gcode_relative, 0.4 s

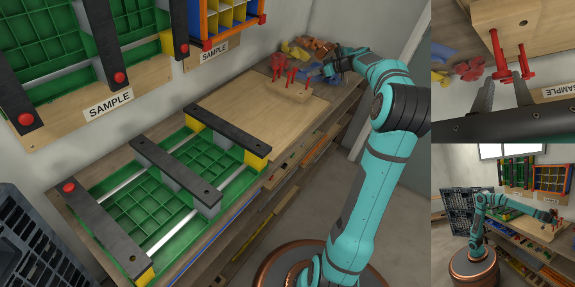R 632 -602 142, 81 9 -58, -11 99 0, 30. Camera 88 510 788, 53 -48 -70, -67 -74 1

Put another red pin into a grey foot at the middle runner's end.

G91 G1 X0.0 Y-0.2 Z32.1 A0.0 B0.0 C0.0 S21.3
